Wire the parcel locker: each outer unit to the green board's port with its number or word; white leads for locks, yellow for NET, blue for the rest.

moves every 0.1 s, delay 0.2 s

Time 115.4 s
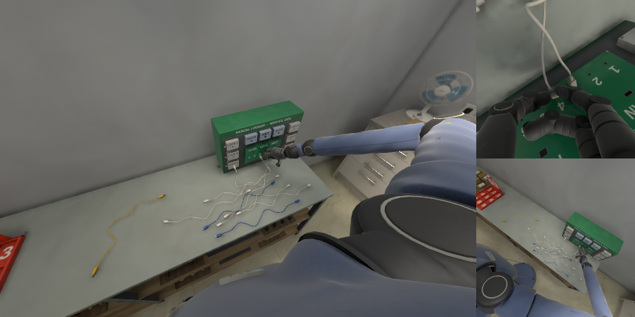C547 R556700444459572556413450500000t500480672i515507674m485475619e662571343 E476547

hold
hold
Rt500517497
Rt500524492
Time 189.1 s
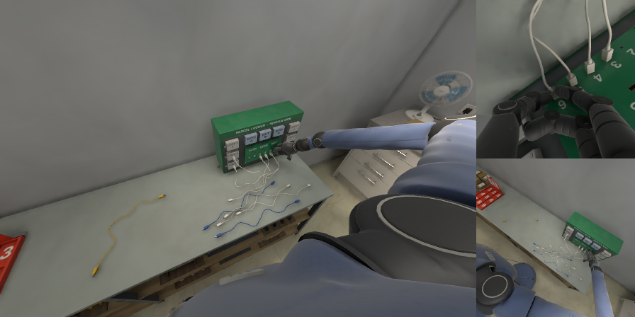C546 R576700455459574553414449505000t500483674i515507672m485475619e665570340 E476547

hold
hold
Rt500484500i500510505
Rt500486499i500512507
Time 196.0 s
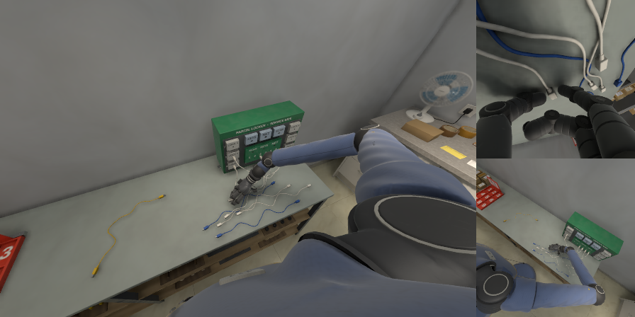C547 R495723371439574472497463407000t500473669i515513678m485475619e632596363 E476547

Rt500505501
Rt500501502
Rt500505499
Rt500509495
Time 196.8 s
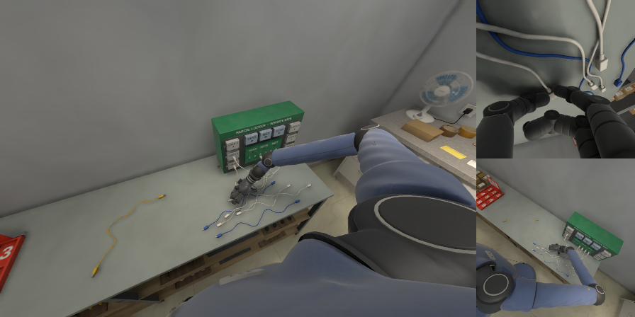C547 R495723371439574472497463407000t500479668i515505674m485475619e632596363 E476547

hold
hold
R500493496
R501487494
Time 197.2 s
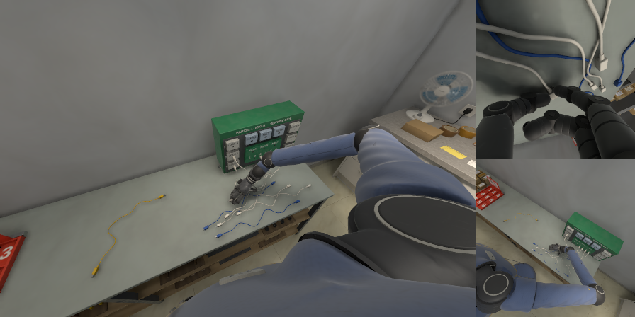C547 R495723371439574472497463407000t500480667i515506674m485475619e632596363 E476547

R504477491
R506468488e516482495
R508459485499501500500e521477493
R511454484e525476489
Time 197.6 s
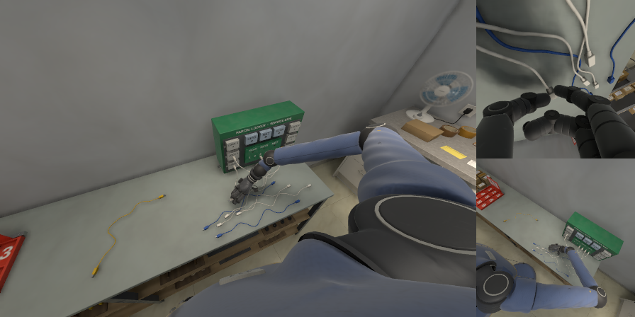C547 R496716368439574473496463407000t500480667i515506674m485475619e635594362 E476547

R515453485499503500500e530476483
R519453486499505501500e534473478
R525457489499508501500e538472472
R531462493499511501500e539472467
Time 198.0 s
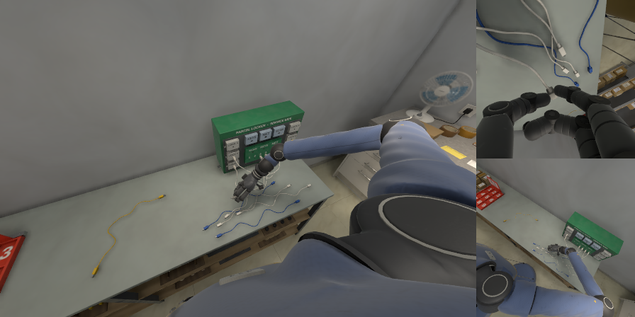C547 R503695362438574475491462408000t500480667i515506674m485475619e649581355 E476547

R537470498499513500500
R542478504499513500500
R545487509499513501500
R547495513499513501500
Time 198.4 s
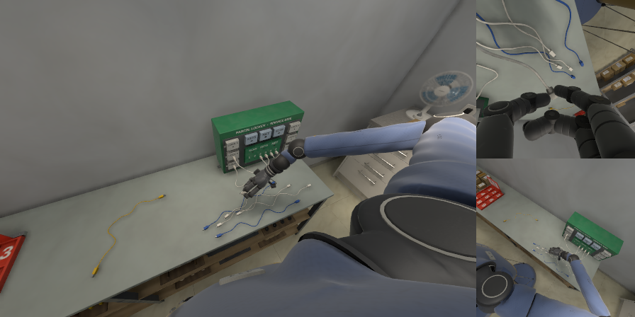C547 R515683361435574485477462410000t500480667i515506674m485475619e662571344 E476547

R547501517499514501500
R546506519499514501500
R544508521499514500500
R544510523500514500500
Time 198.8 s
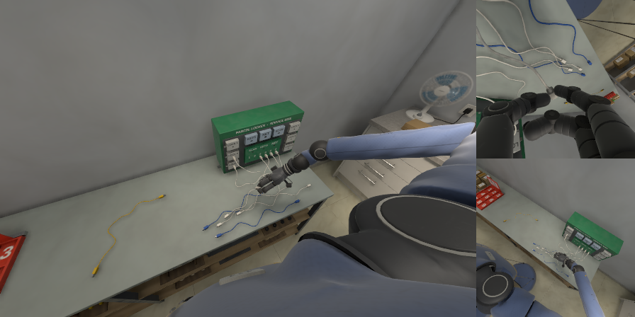C546 R537682369432573499459460418000t500480667i515506674m485475619e676560325 E476547

R543510525500514500500
R542510525500514500500
R540508527499514500500
R539508529499514500500
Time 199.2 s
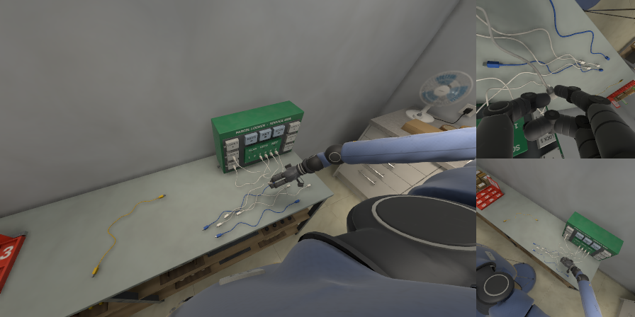C546 R556687380433573511443459429000t500480667i515506674m485475619e681555317 E476547

R538508531500514500500
R537508532500514500500
R536507533500514500500
R535507534500514500500
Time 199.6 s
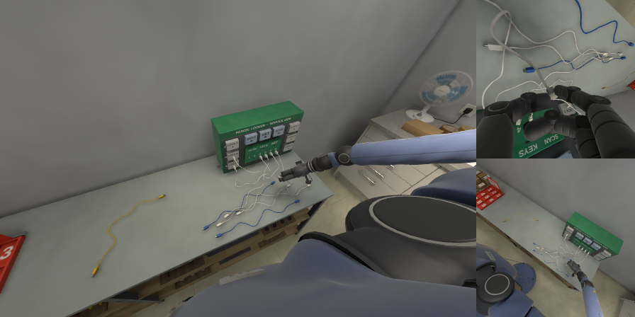C546 R570690392435573522432458440000t500480667i515506674m485475619e682553315 E476547

R534507535500515500500
R533506536500515500500
R531506537500514500500
R530506539500514500500
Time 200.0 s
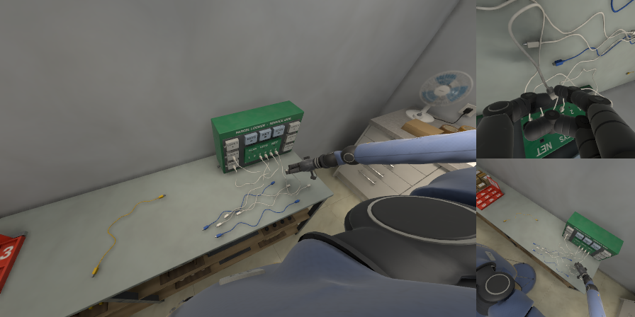C547 R585694408441573534421457456000t500480667i515506674m485475619e682553314 E476547

R530506539500514500500
R529506539500515500500
R526506540499515499500
R522506541499514499500
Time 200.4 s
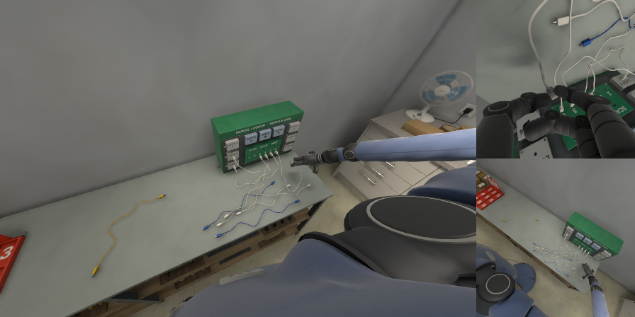C547 R600698427449573546414455475000t500480667i515506674m485475619e680556318 E476547

R515506543500512500500e488514522
R507506543500510500500e484515526
R499504545501508499500e482517528
R493503540500506499500
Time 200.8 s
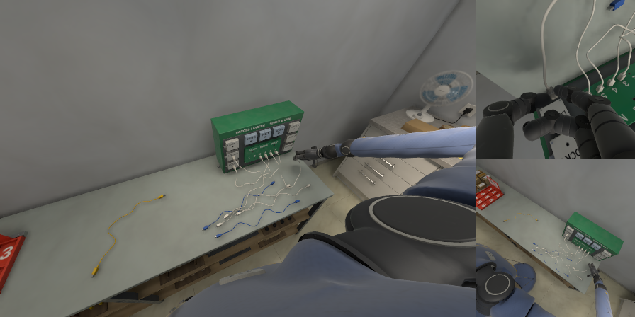C547 R608701444457573553411455490000t500480667i515506674m485475619e676561325 E476547

R492501525
R493498515
R495498505
hold
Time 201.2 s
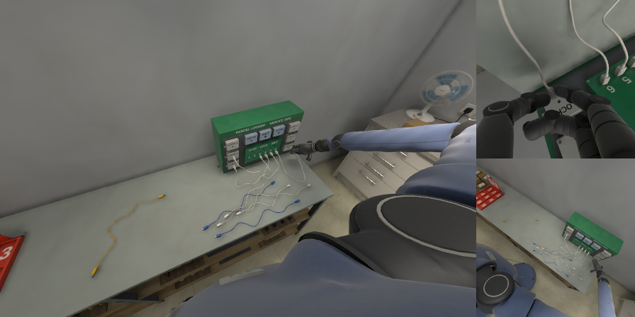C547 R606702456460574554411455495000t500480667i515506674m485475619e672565331 E476547

hold
hold
R498499502501500500500
R497499505
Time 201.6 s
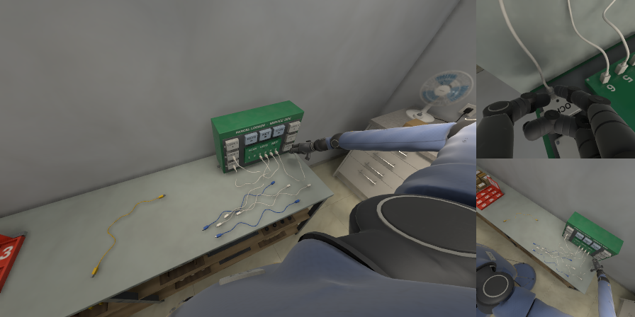C547 R605702458460574555411456495000t500480667i515506674m485475619e671566333 E476547

R496499508502500500500
R495499510
R494499509501500501500
R495498507
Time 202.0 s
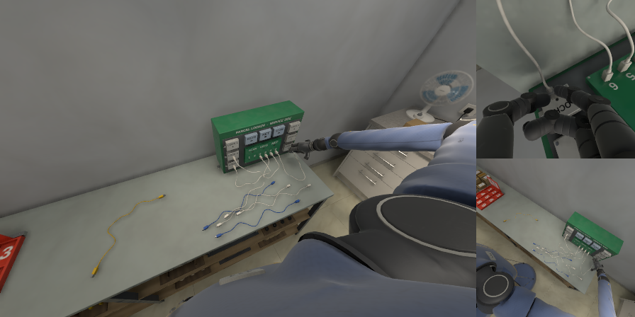C547 R604703461460573556411456494000t500480667i515506674m485475619e670567334 E476547

R497498505
R497498504
R498498503
R498498502
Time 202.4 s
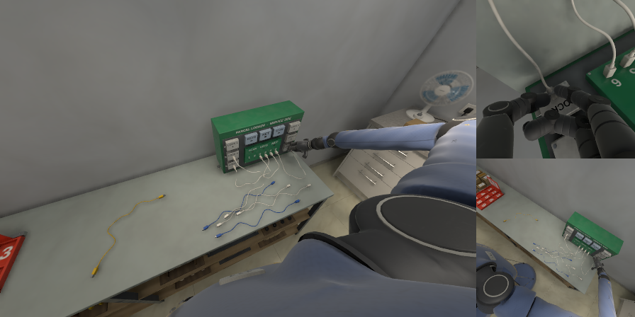C547 R602703464459572556411455494000t500480667i515506674m485475619e668569336 E476547

hold
hold
Rt500503502
Rt500516500
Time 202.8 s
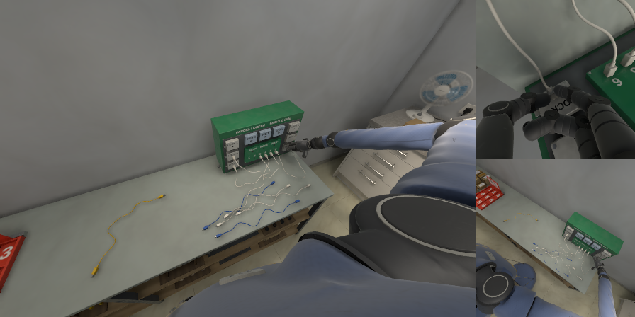C547 R602703465460572556411455494000t500480667i515506674m485475619e667569337 E476547

hold
hold
Ri500485493
hold
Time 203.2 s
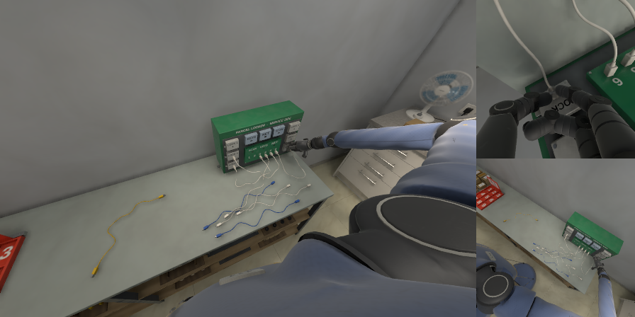C547 R602703465460572556411455494000t500483671i515509676m485475619e667569337 E476547

Ri500483492
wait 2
R498498502500498500500
R499498503499496499500
R498499504
R496499505499498500500
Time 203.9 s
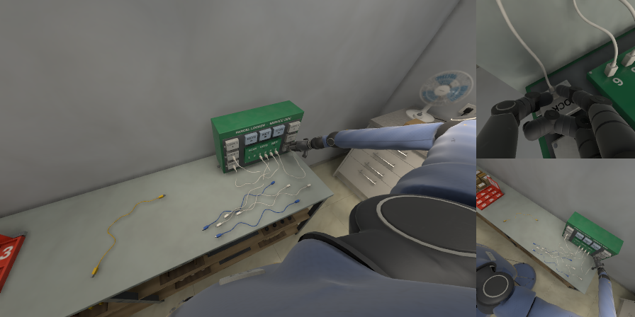C547 R603703465460573556411455494000t500484671i515509676m485475619e667569337 E476547

R496499505500499500500
R496499505
R496500505
R495500506
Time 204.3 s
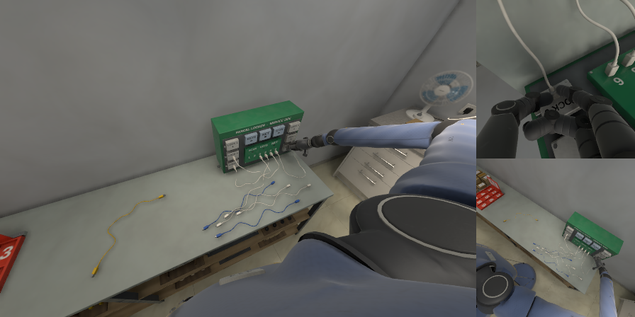C547 R602703466458574553411456491000t500484671i515509676m485475619e666569339 E476547

hold
hold
R497500503
R498499501
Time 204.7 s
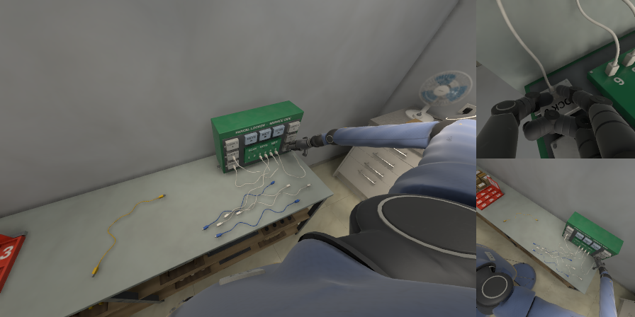C546 R602703467458574553411456492000t500484671i515509675m485475619e665570340 E476547

R500499500
R500498499
R500498499
hold
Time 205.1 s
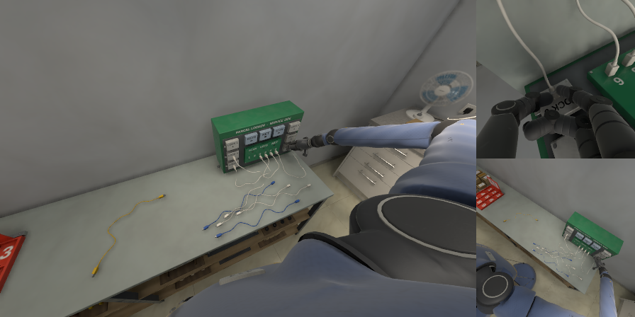C547 R603703466458574553411456491000t500484671i515509675m485475619e666569339 E476547

hold
Rt500481502i500507501
Rt500487499i500512502
Rt500487499i500516503
Rt500492498i500509503
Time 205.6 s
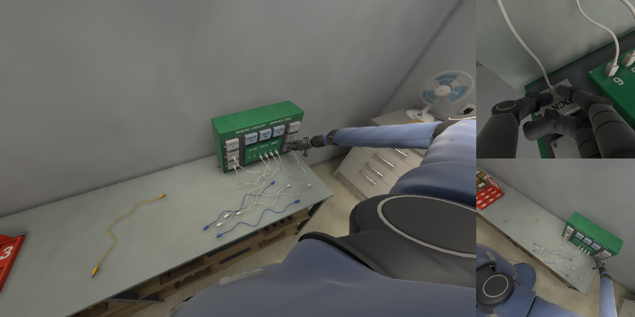C547 R603703466458574553411456491000t500478672i515511676m485475619e666569338 E476547

Rt500498499i500498501
Rt500501500i500493500
Rt500503500i500493499
R499498498t500503500
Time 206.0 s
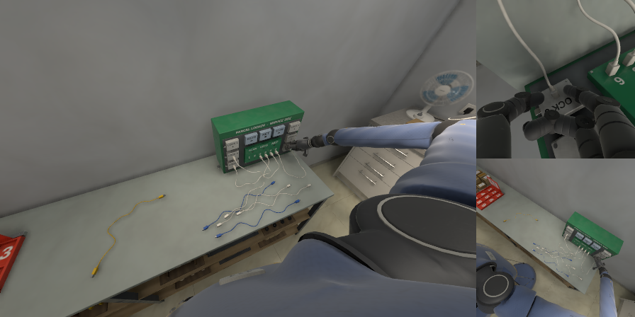C547 R603703466458574553411456491008t500468670i515522679m485475619e666569338 E476547

Ri500498500
hold
Ri500499500
hold
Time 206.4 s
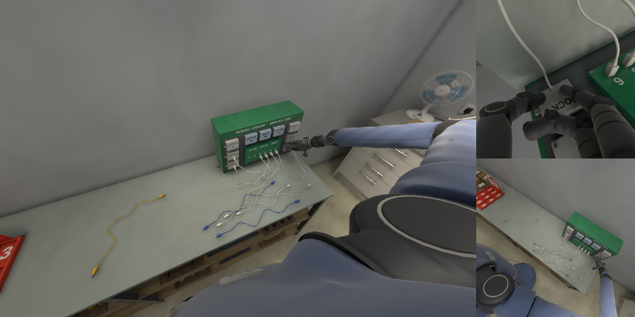C547 R603703466458574553411456491001t500472670i515515678m485475619e667569338 E476547

R500497498
R502494495
R504488491
R507481484500499500500
R509474477500498500500
R509471469500496500500
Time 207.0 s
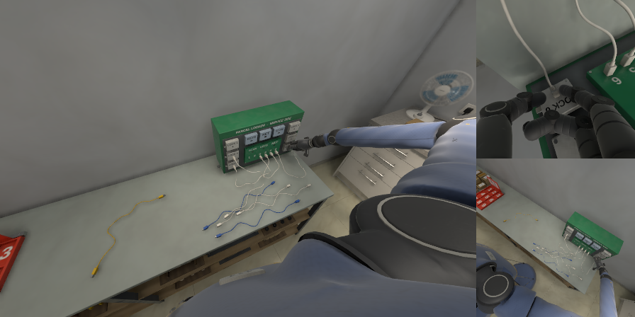C547 R604701464458574553411456491001t500472670i515515678m485475619e668568336 E476547

R505471463500493500500
R497476458501490500500
R488483456501488500500
R479491455500486500500
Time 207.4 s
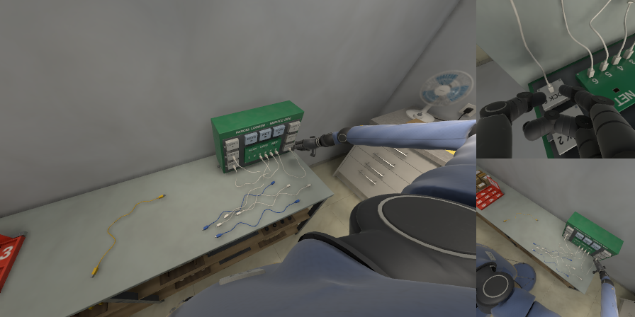C547 R607689451455574551411456485000t500472670i515515678m485475619e678557322 E476547

R473496456500485500500
R468498456501485501500
R467499456501485501500
R467500456501485500500
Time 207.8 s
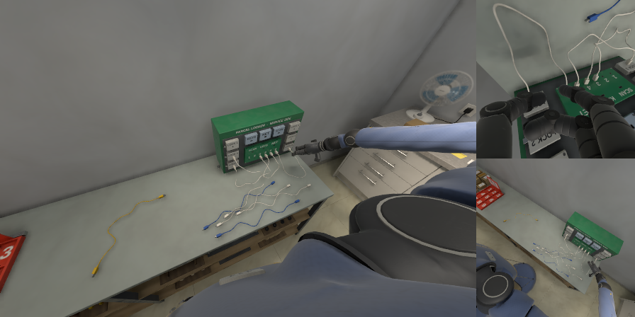C547 R599686434448573543415457470000t500472670i515515678m485475619e681554317 E476547

R466501457501485500500
R465501458500485500500
R465502459500485500500
R464502460501485500500
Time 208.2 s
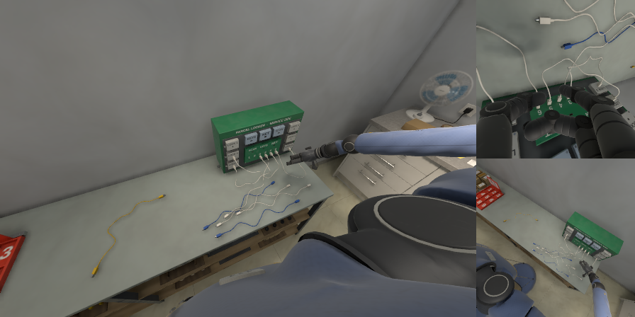C547 R585686416440573533423458452000t500472670i515515678m485475619e682553315 E476547

R463502460501485500500
R462502460500485500500
R462503461500485500500
R462503462501485500500
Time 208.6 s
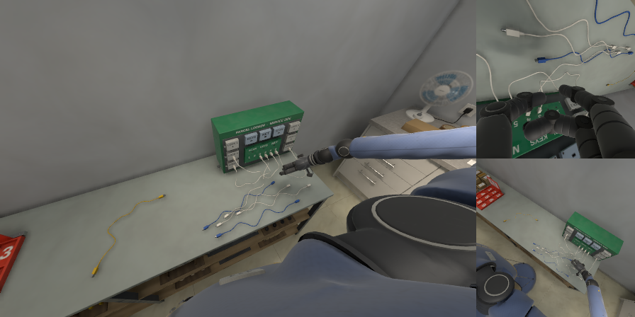C547 R570688399434573520435459436000t500472670i515515678m485475619e681554316 E476547

R460503463501485500500
R459504464501485500500e490512519
R459504465500486500500e487512522
R457504465501485500500
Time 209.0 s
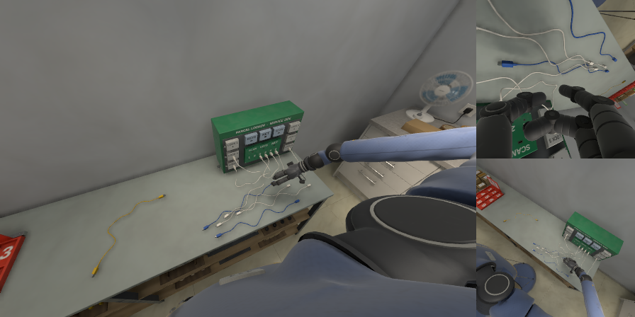C547 R554690383432573506450460423000t500472670i515515678m485475619e679558321 E476547

R456505465501485500500
R456505467501485499500
R455505469501485499500
R455506470500486500500
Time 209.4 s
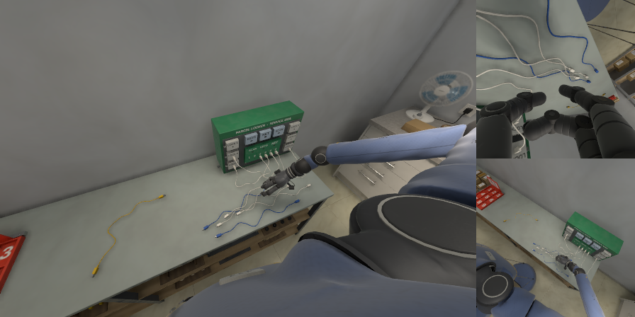C547 R537692368432573493467461414000t500472670i515515678m485475619e673564331 E476547

R454506470500486500500
R454507471501486500500
R453508472501485499500e463522535
R454509472501485499500e458522536
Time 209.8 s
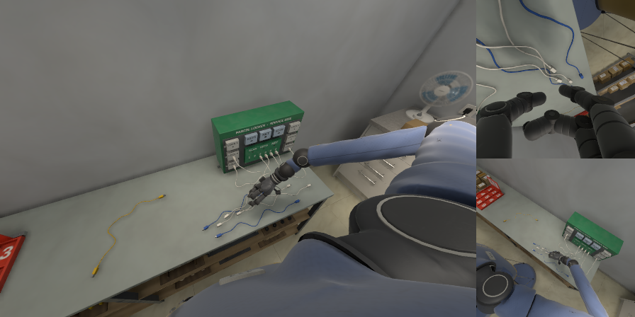C547 R518695355435573479486462409000t500472670i515515678m485475619e662574343 E476547

R454511473501486500500e456522534
R457516474501487500500
R461520476501488499500
R468523480501490499500
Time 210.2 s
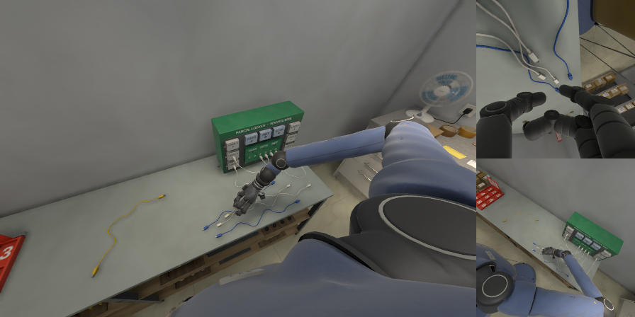C547 R497701342441573466508463407000t500472670i515515678m485475619e640587361 E476547

R476522485501493500500
R485518491
R492513494501499500500
R497506497
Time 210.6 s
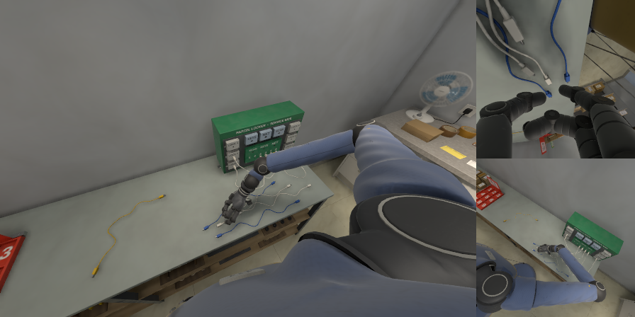C547 R485711335447574459520464409000t500472670i515515678m485475619e626596367 E476547

hold
R500499499500500500500
hold
R499499499
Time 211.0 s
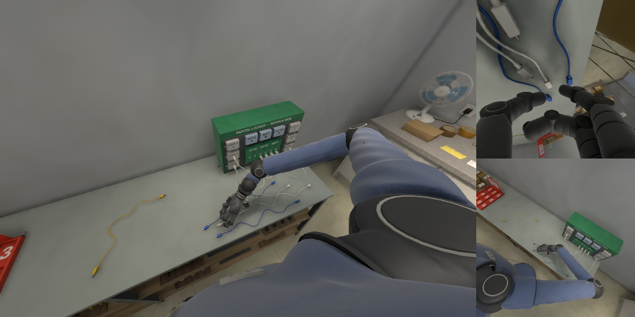C547 R484714334447574459520464409000t500472670i515515678m485475619e625598368 E476547

R496502498
R494506497500501500500
R493511495500502500500
R493513495500502500500
R495514496
